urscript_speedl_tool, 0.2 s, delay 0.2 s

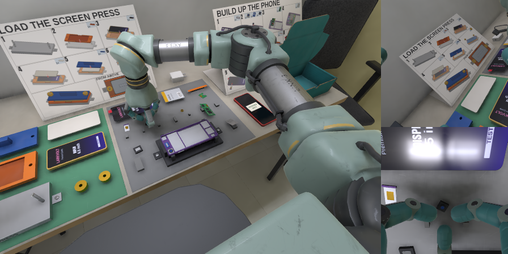R -143 462 430, 0 100 0, 100 0 -5, 19, tips 0 -18 132, 15 9 133, -15 9 133. L -462 238 223, 25 6 97, 97 1 -25, 142, tips 0 82 147, 71 -41 147, -71 -41 147. Base. Head -27 49. Camera 1285, 0 76 65, 100 0 0

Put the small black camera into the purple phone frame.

speedl(in_tool([0.001, 0.000, 0.013, 0.00, 0.00, 0.00]), a=5) # right
rq_move(218) # right
set_thumb([0.000, 0.000, 0.000]) # right
set_index([0.000, 0.000, 0.000]) # right
set_middle([0.000, 0.000, 0.000]) # right
speedl(in_tool([0.000, 0.000, 0.000, 0.00, 0.00, 0.00]), a=5) # left
rq_move(0) # left
set_thumb([0.000, 0.000, 0.000]) # left
set_index([0.000, 0.000, 0.000]) # left
set_middle([0.000, 0.000, 0.000]) # left
set_base([0.000, 0.000, 0.00])
set_head([0.00, 0.00])
